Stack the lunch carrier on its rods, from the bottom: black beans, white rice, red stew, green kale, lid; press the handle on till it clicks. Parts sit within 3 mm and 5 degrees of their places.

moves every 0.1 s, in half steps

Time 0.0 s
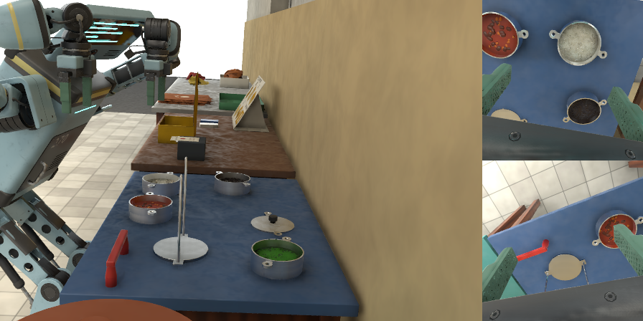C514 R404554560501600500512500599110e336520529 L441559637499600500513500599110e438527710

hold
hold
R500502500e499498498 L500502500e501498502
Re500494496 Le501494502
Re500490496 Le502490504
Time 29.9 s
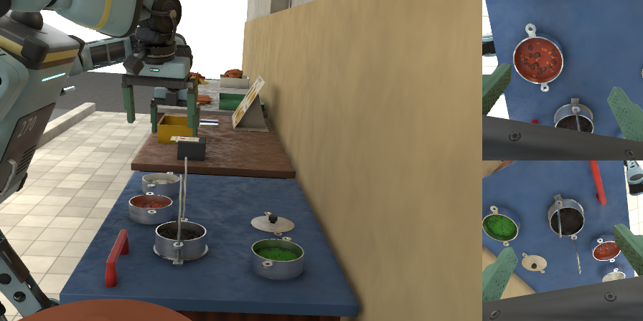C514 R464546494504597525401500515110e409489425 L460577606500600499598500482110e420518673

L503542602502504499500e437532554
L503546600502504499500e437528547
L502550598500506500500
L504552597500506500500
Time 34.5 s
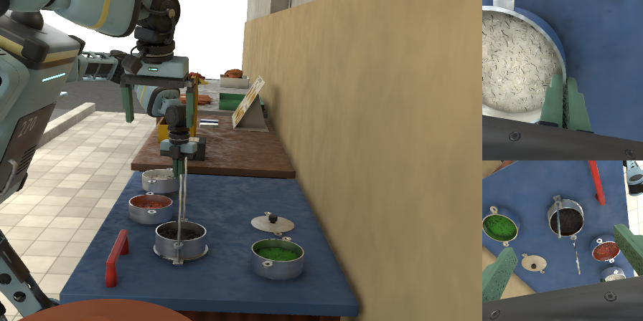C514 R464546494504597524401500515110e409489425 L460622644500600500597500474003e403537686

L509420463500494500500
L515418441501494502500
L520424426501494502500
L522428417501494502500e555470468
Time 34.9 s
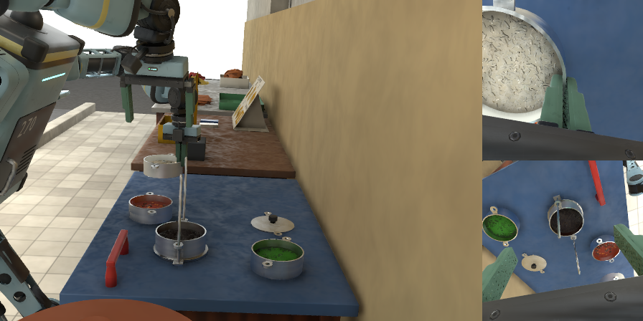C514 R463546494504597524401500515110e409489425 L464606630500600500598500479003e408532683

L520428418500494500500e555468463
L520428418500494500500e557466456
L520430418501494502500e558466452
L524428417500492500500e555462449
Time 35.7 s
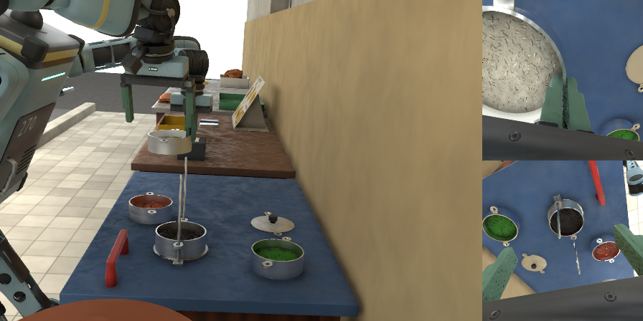C514 R464546494504597524401500515110e409489425 L473577594500600500599500489003e431517662

L525448406501494502500
L526452404500494500500
L525458402500494500500
L525464400500494500500e535476405
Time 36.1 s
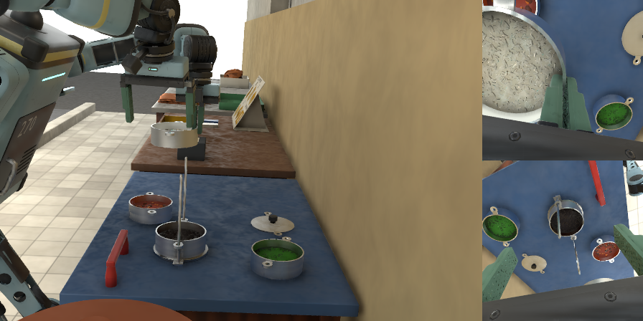C514 R464546494504597524401500515110e409489425 L479567570500600500600500494003e442511638

L526468397500494500500e529478400
L526470397500494500500e523484396
L526476397500494500500e518492393
L526490399500494500500e514502393
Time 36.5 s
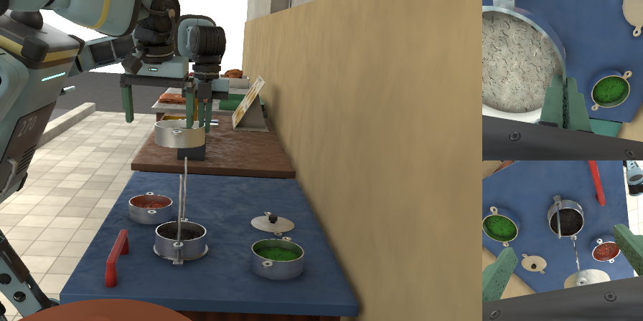C514 R464546494504597524401500515110e409489425 L484562550500600501600500498003e446509621

L526512404498494501500e509514396
L520544426498496501500e508528420
L513568454500498500500
L507570481
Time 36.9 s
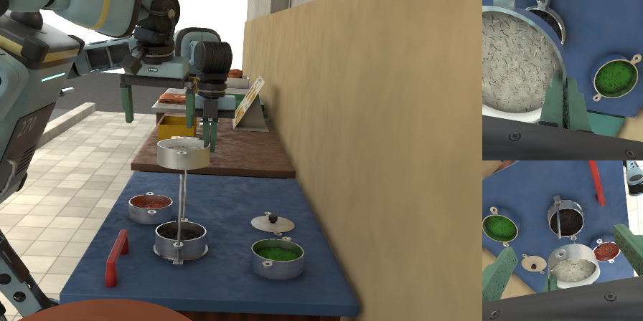C514 R464546494504597524401500515110e409489425 L488574536501600500600499501003e448517602

L503550495
L498526501
L498510501
hold
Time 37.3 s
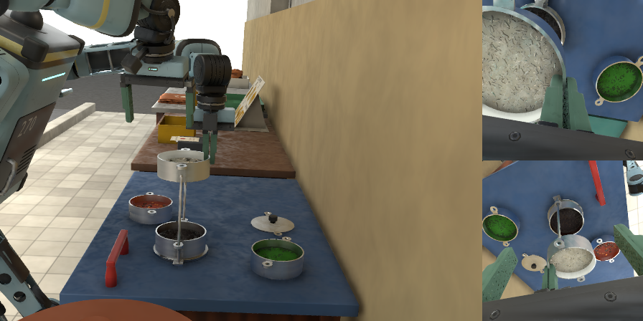C514 R463546494504597524401500515110e409489425 L488578536501600500600499501003e449519603

hold
L498506501
L498514501501502502500
L498518501
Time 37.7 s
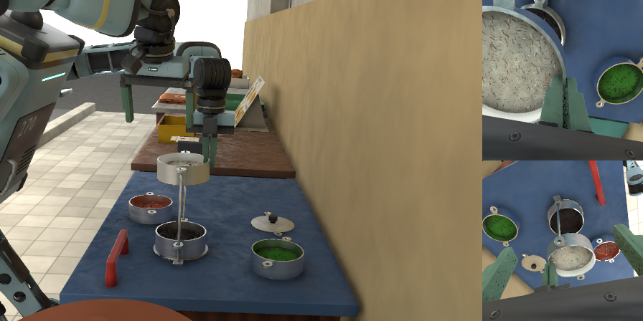C514 R464546494504597524401500515110e409489425 L488580536500600501600500500003e449520603

L498516501
L500516500
L500514500
hold
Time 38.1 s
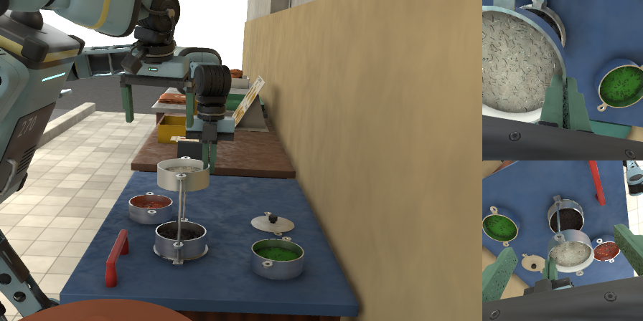C514 R464546494504597524401500515110e409489425 L488584536500600501600500500003e449522602

hold
L498498501
hold
L498502501
L500514500
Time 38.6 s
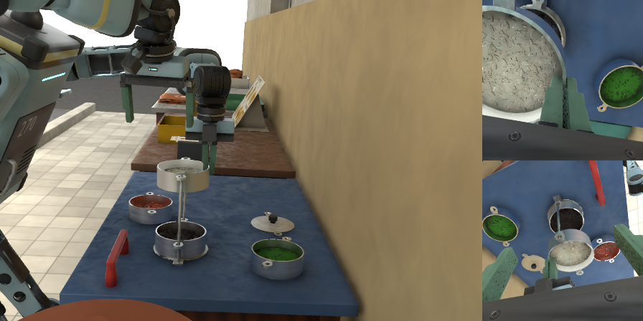C514 R464546494504597524401500515110e409489425 L488585536500600501600500500003e449522603

L500530500e501512497
L500552500e501522497
L500566500e501532497
L498578501e501542497
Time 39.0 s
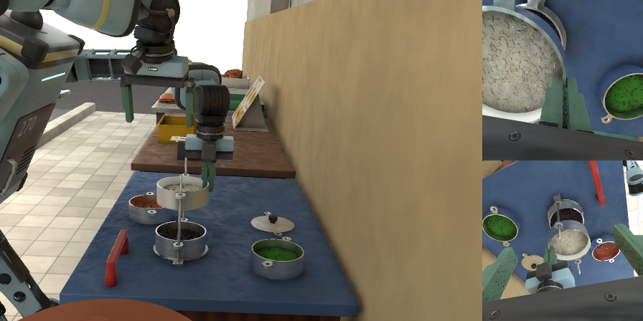C514 R464546494504597524401500515110e409489425 L488597536500600500600500500003e450527602

L500580500e500544494
L500568500
L500552500
L498538501
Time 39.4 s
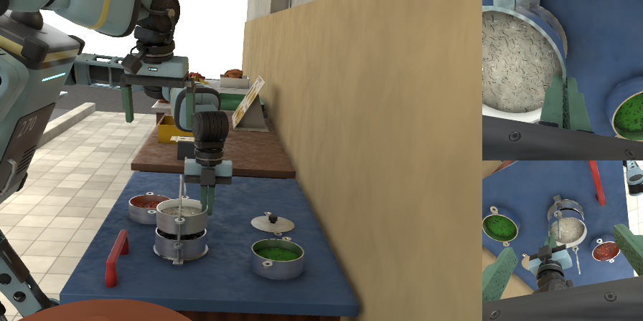C514 R463546494504597524401500515110e409489425 L488611536500600500600500500003e450536600

L498530501500502500529
L500514500
L498504501
hold
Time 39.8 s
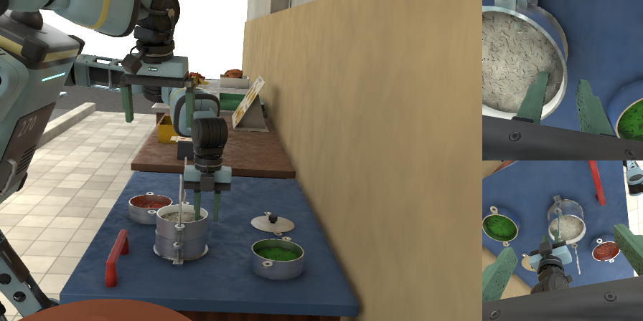C514 R463546494504597524401500515110e409489425 L488614536501600500600499500032e450538600

hold
hold
L500482500500498500500
L500460500
L500434500500498500500e502456506
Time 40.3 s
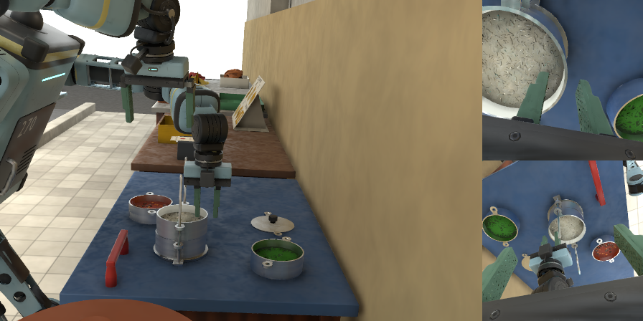C514 R464546494504597524401500515110e409489425 L488610536501600500600499500032e450536601

L500416500500496500500
L500402500500496500500
L501398502500496500500
L496396508500494500500e494442514
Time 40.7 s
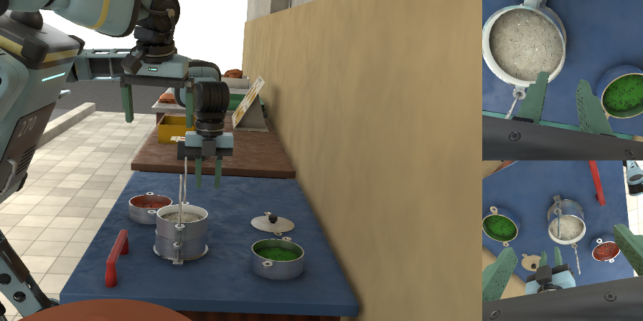C514 R463546494504597524401500515110e409489425 L488590536501600500600499503032e450525603

L492400520501494502540e491438524
L482414542501494502540
L471434566500494500540
L464462583498494501540
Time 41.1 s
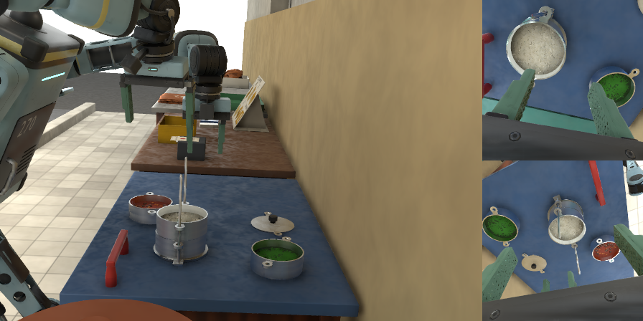C514 R463546494504597525401500515110e409489425 L483571547501600500600499508075e447512619

L460486593499496503540
R500500500 L457506596501496502527e479492603
L457520596501494502500e473496599
L458532593501494502500
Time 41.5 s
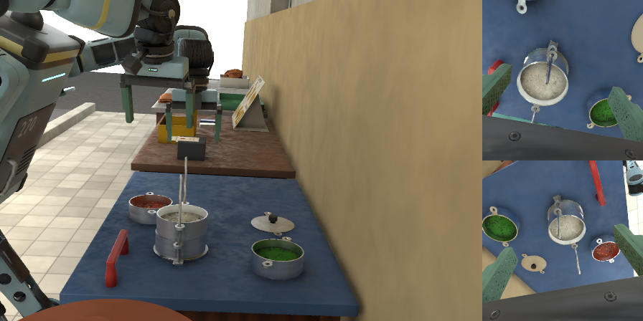C514 R463546494504597525401500515110e409489425 L475572565500600500599500512109e443511636

L462540590
L462554586501496502500
L464562579501494502500
L466564576e463526569
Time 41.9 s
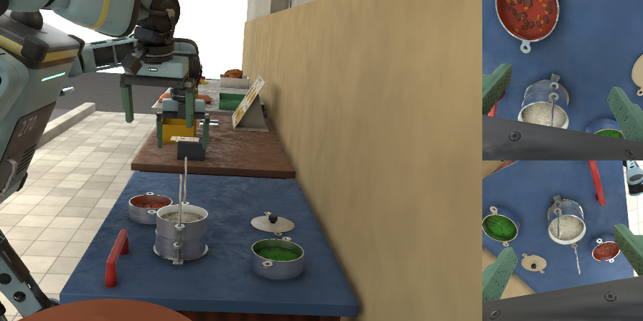C514 R463546494504597525401500515110e409489425 L467582583500600500599500515109e436517654

L467566574500496500500
L470562570500496500500
L472558564501496502500
L478544549
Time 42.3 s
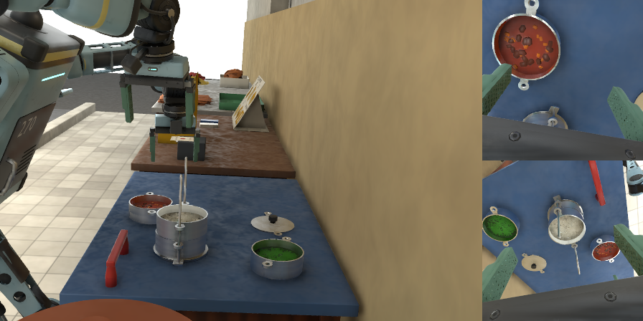C514 R463546494504597524401500515110e409489425 L460596598500600500598500518109e428524667

L484532537500498500500
L492516520
hold
hold
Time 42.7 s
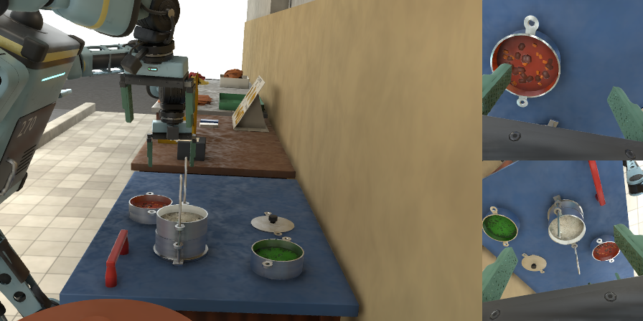C514 R463546494504597524401500515110e409489425 L458600603500600500598500519109e424526671

L501516491500500500460
L505534482500498500460
L506552473500498500460e529518472
L509562470500500500460e533522464
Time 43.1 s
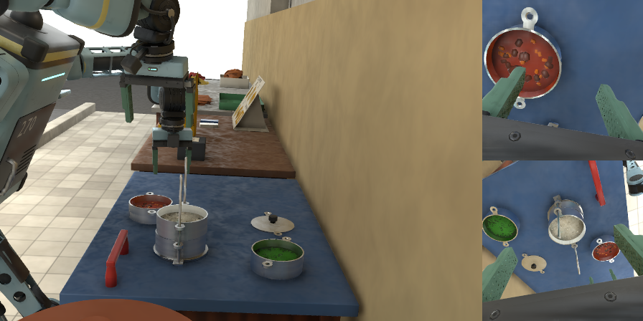C514 R463546494504597524401500515110e409489425 L459606600500600500598500520073e428529667

L509566468500500500460
L508564472500500500473
L505558484
L502550493
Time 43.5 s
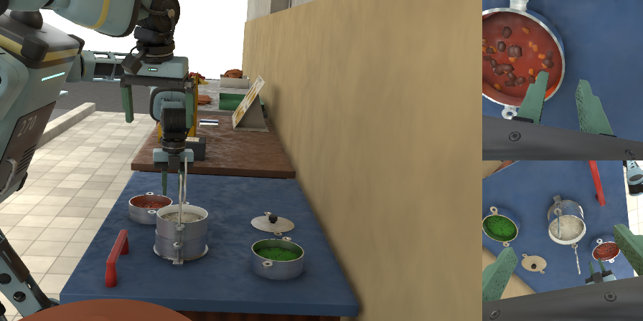C514 R464546494504597524401500515110e409489425 L461620594499600500598501519032e434536661

L501544496
L499538498
L500522500
hold
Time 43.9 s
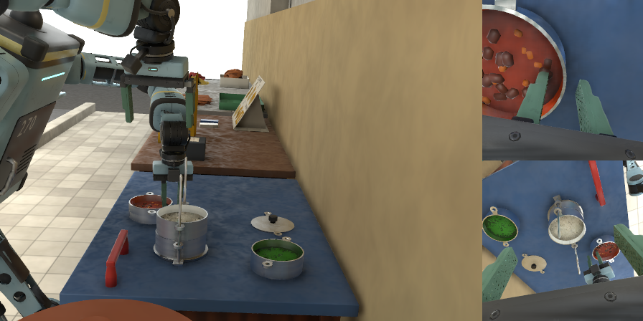C514 R463546494504597524401500515110e409489425 L461628594500600500598500519032e434540659

hold
L500500500500500500468
hold
hold
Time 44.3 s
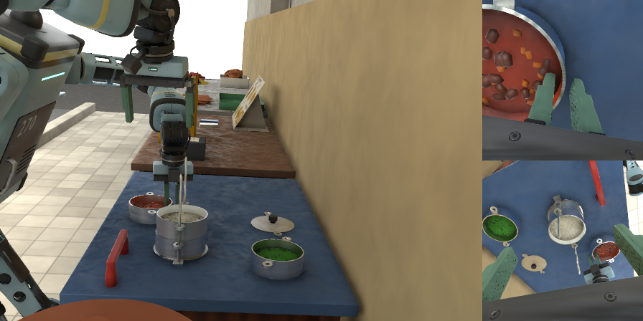C514 R463546494504597524401500515110e409489425 L461628594500600500598500519011e434540659

hold
hold
hold
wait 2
L500482500
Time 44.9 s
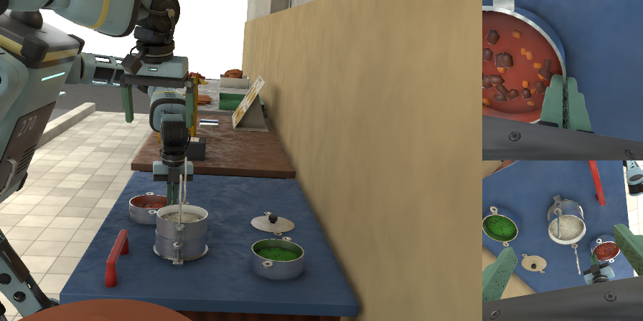C514 R463546494504597524401500515110e409489425 L461628594500600500598500519003e434540659

L499460496500502500500e499476504
L496436487e504460499
L492422475500504500500
L488414457500504500500
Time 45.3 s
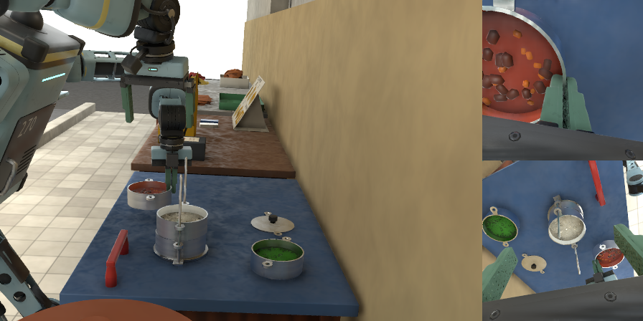C514 R463546494504597524401500515110e409489425 L460614590501600500599499517003e435533659

L484416444501504502500
L482418438501504502500
L482420437501504502500e522454457
L482420437501504502500e521452453
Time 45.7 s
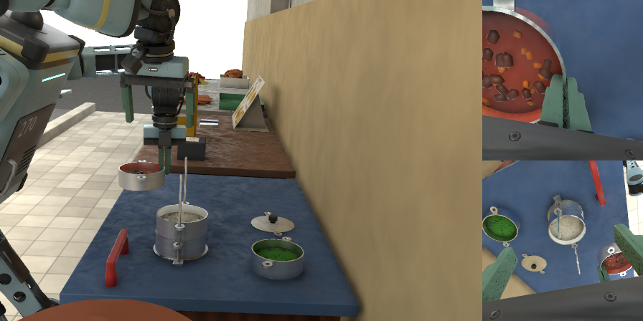C514 R464546494504597524401500515110e409489425 L456596577500600500599500514003e439525652

L484418436500504500500e518456452
L484418436498504501500e515458449
L486420437499506503500e513456448
L498424434501506502500e513456441
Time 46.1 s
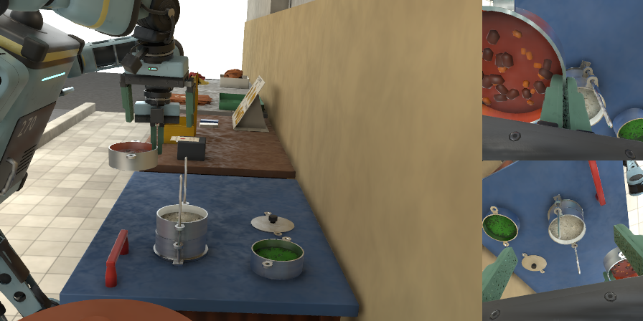C514 R463546494504597524401500515110e409489425 L453579563500600500599500510003e442515641

L512430431500506500500
L536440430500506500500
L558454433
L576474442498504501500
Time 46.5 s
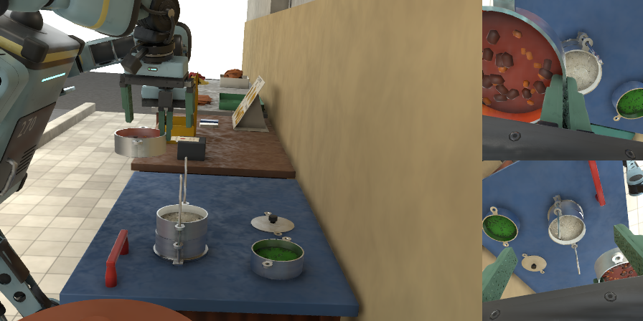C514 R463546494504597524401500515110e409489425 L462568548500600501600500507003e445510626

L587490451500506500500e511508436
L593498456500506500500e509510430
L592506460e507518431
L579526466499502498500e507528437
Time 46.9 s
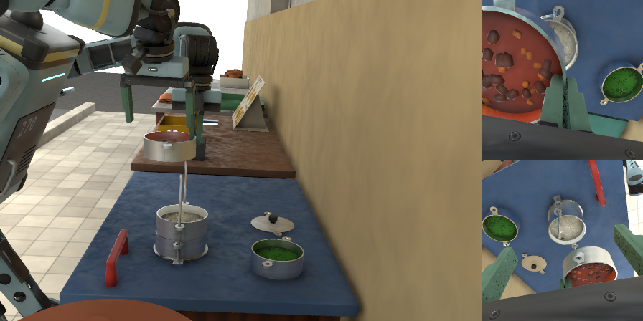C514 R463546494504597524401500515110e409489425 L481568539500600500600500503003e448512611

L564542475499504498500
L537548486
L518540496
L504526501
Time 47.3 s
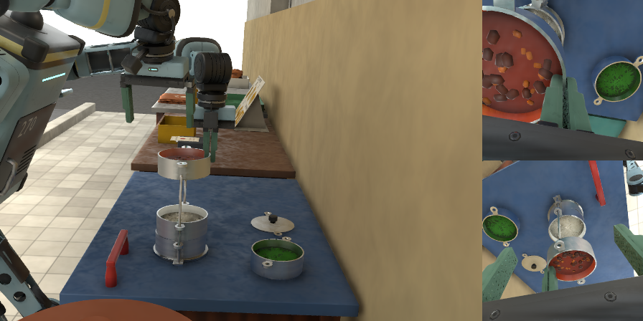C514 R464546494504597524401500515110e409489425 L488578536501600500600499502003e449519603

hold
hold
hold
L498506501
L496516499501502502500
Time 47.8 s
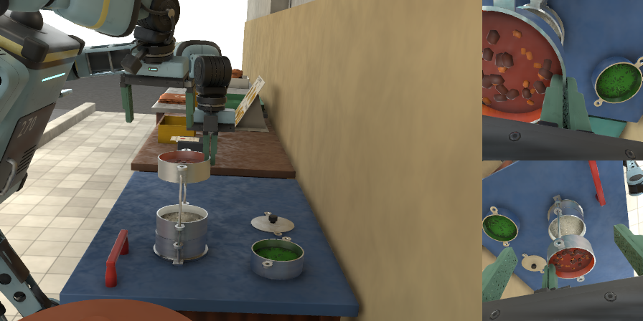C514 R463546494504597524401500515110e409489425 L488579536501600500600499502003e449520603

L496518499
L497516499
L498516501
L498516501
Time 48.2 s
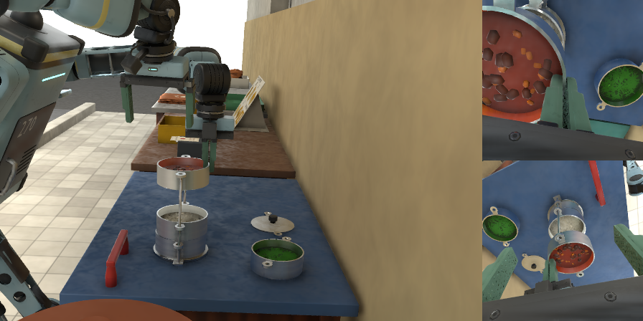C514 R463546494504597524401500515110e409489425 L488583536501600500600499501003e449522603

hold
L499502498
hold
hold
L498512501
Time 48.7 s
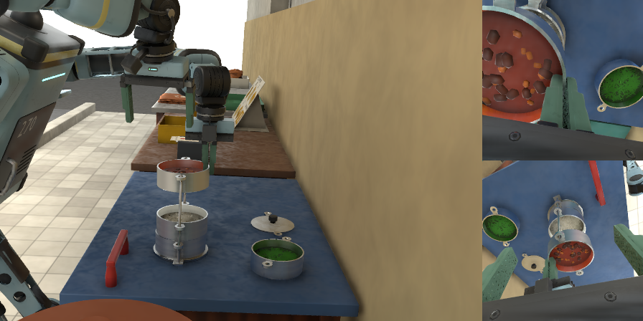C514 R463546494504597524401500515110e409489425 L488584536501600500600499501003e449523603

L498530501
L500548500e501520497
L500556500e501524496
L500552500e501524496
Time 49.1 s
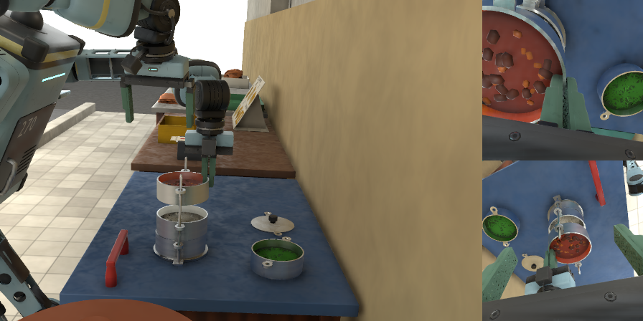C514 R464546494504597524401500515110e409489425 L488594536501600501600499501003e450527603

L498544501
L498536501
L500528500500500500529
L500514500
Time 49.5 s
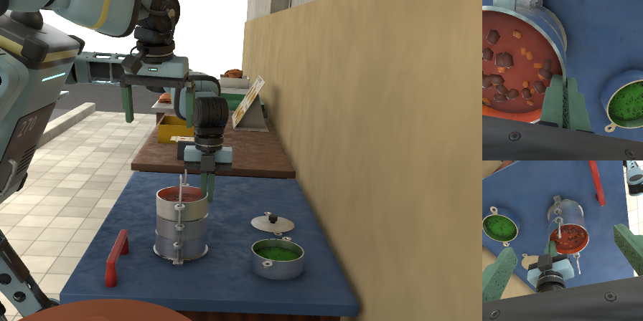C514 R464546494504597524401500515110e409489425 L488602536501600500600499501004e450532602

hold
hold
hold
hold
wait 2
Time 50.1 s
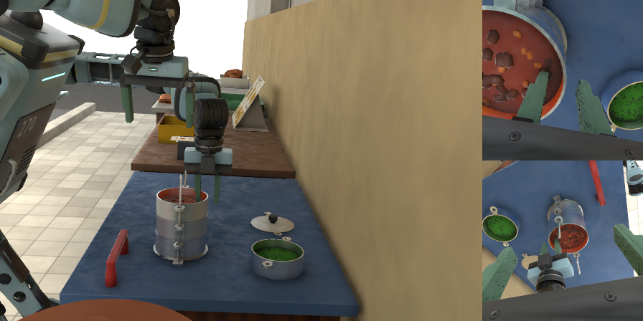C514 R463546494504597524401500515110e409489425 L488603536501600500600499501032e450532602

L500484500
L500468500
L500450500
L498442501
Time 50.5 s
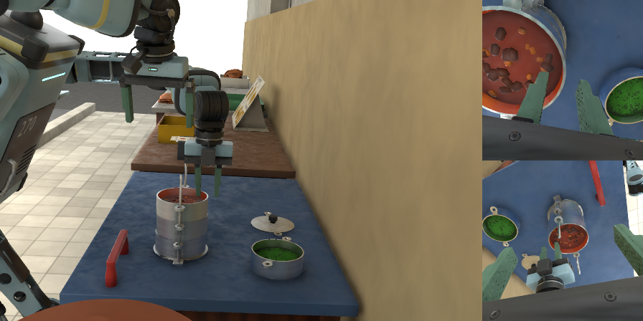C514 R463546494504597524401500515110e409489425 L488597536501600500600499501032e450529603

L498448501
L500460500
L500478500
hold
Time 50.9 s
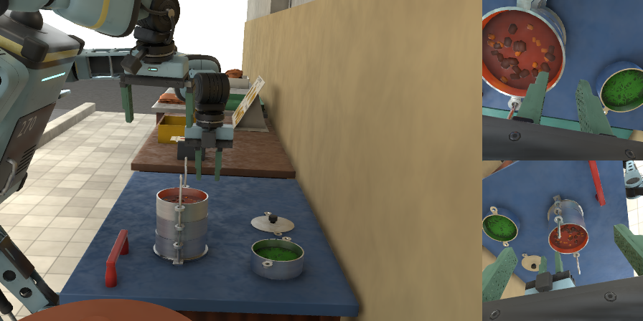C514 R463546494504597524401500515110e409489425 L487588536501600500600499501032e450525603

hold
hold
B502502496
B509508484
B518515467
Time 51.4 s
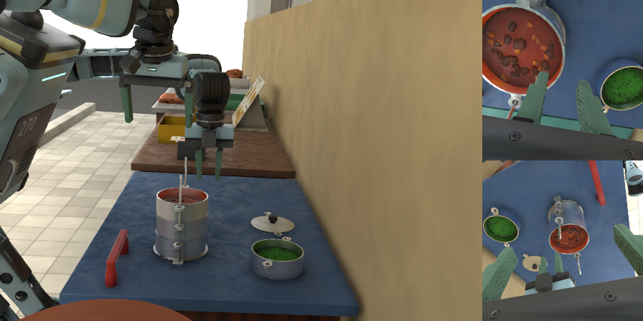C514 R463546493504597525401500517110e408489425 L488588534501600501600499499032e452525603

B527522451
B533526440
B537529434
B537529433
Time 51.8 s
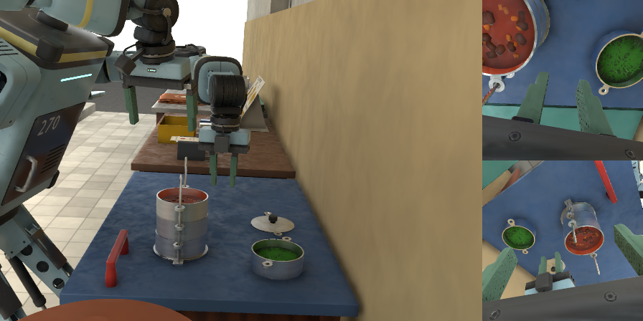C514 R466546486508597523406500533110e400489428 L498588523501600500598499482032e473525596

B534527438
B528522448
B521516462
B511509479
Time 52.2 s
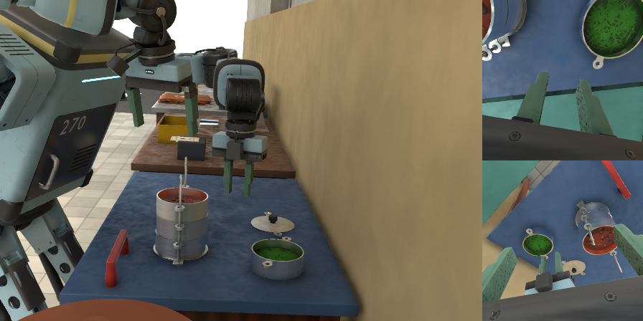C514 R469546480512597522412500547110e393489433 L505588511501600500594499467032e492525587

hold
hold
hold
hold
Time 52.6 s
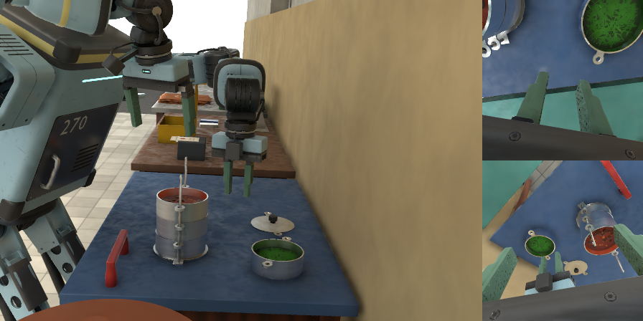C514 R467546479512597522413500548110e392489433 L504588510501600500594499466032e493525586

hold
hold
hold
hold
